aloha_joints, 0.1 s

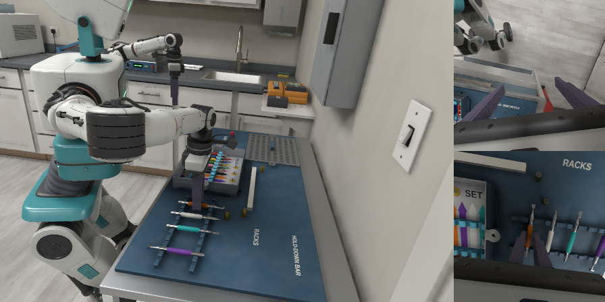R joints 117 65 -121 127 -85 79 79, 356 -273 37, 0 0 -100, -35 -94 0, 18. L joints 148 85 -126 119 105 -107 35, 329 400 160, 0 0 -100, 0 100 0, 128. Torso joints 311. Base. Camera 246 -973 533, 23 88 -42, 97 -22 7
[2.582, 1.476, -2.198, 2.074, 1.837, -1.862, 0.610, 1.00, 2.041, 1.134, -2.105, 2.220, -1.476, 1.370, 1.383, 0.14, 0.311, 0.000, 0.000, 0.000]

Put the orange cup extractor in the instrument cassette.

[2.582, 1.476, -2.198, 2.074, 1.837, -1.862, 0.610, 1.00, 2.041, 1.133, -2.105, 2.220, -1.475, 1.371, 1.384, 0.00, 0.311, 0.000, 0.000, 0.000]
